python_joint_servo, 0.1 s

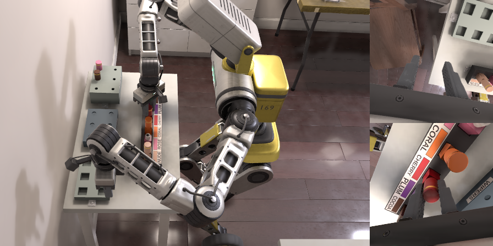R joints 110 17 -105 116 -77 74 138, 323 -11 91, 1 0 -100, 68 73 0, 23. L joints 97 68 -74 96 95 -112 30, 421 377 207, 0 0 -100, 0 -100 0, 40. Torso joints 329. Base. Camera 301 938 1153, -8 -64 -76, -100 3 8
right.servo_j([1.911, 0.292, -1.836, 2.021, -1.345, 1.289, 2.407])
right.gripper.move(0.023)
left.servo_j([1.696, 1.182, -1.292, 1.667, 1.663, -1.957, 0.515])
left.gripper.move(0.040)
torso.move(0.329)
base.move(0.000, 0.000, 0.000)

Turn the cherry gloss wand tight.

right.servo_j([1.925, 0.288, -1.850, 2.016, -1.328, 1.276, 2.678])
right.gripper.move(0.033)
